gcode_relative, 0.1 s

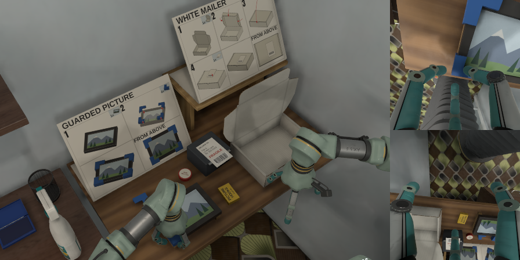R 473 -95 1042, 0 0 -100, 0 100 0, 142, tips 0 -82 147, 71 41 147, -71 41 147. L 479 265 926, 0 0 -100, 91 -42 0, 39, tips 0 27 146, 24 -14 147, -24 -14 146. Base. Camera -89 325 2056, 65 -15 -75, -23 -97 0

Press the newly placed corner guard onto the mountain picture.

T2 G91 G1 X-3.8 Y1.6 Z-1.6 A0.0 B0.0 C0.0 S38.6
